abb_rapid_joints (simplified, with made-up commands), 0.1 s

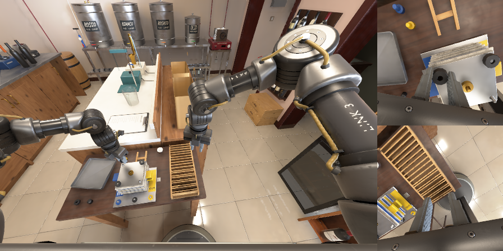R joints 109 2 -118 105 -59 12 26, 465 -37 1121, 0 0 -100, -26 -97 0, 30. L joints 82 50 -105 103 -71 -10 120, 471 360 995, 0 0 -100, -38 -93 0, 25. Torso joints 919. Base. Head 0 46. Camera 131 0 1616, 70 0 -72, 0 -100 0
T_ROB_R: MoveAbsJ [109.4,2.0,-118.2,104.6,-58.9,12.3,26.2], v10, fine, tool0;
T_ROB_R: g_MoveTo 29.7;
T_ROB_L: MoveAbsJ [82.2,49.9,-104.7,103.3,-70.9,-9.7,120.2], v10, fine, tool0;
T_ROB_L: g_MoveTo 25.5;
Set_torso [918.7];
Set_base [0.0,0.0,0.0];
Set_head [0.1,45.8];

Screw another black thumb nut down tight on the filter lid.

T_ROB_R: MoveAbsJ [109.4,2.1,-118.2,104.7,-58.8,12.3,26.3], v10, fine, tool0;
T_ROB_L: MoveAbsJ [81.7,49.9,-104.8,102.9,-70.5,-10.0,119.7], v40, fine, tool0;
T_ROB_L: g_MoveTo 0.0;
Set_head [0.0,45.8];
